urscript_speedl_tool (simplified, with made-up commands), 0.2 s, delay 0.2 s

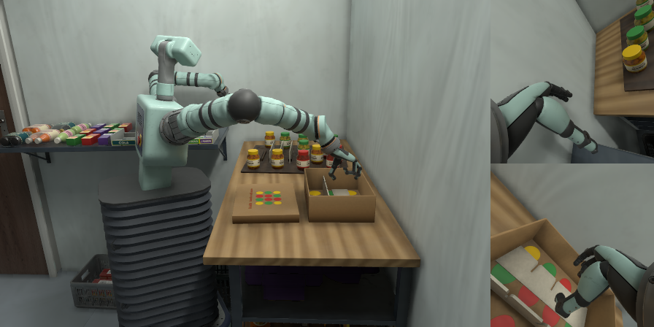R 312 457 1203, -1 100 0, 100 1 -7, 40, tips 12 4 98, 13 75 97, 5 37 62. L -77 374 2027, 0 100 0, -82 0 -58, 81, tips 13 10 103, 18 -89 104, 3 -90 105. Base. Camera 546, -1 31 95, 100 4 0

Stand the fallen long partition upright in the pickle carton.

right: speedl(in_tool([0.002, 0.002, 0.107, 0.03, 0.02, 0.00]), a=5)
right: rq_move(129)
right: set_thumb([0.000, 0.000, 0.000])
right: set_index([0.000, 0.000, 0.000])
right: set_middle([0.000, 0.000, 0.000])
left: speedl(in_tool([0.000, 0.000, 0.000, 0.00, 0.00, 0.00]), a=5)
left: rq_move(0)
left: set_thumb([0.000, 0.000, 0.000])
left: set_index([0.000, 0.000, 0.000])
left: set_middle([0.000, 0.000, 0.000])
set_base([0.000, 0.000, 0.00])
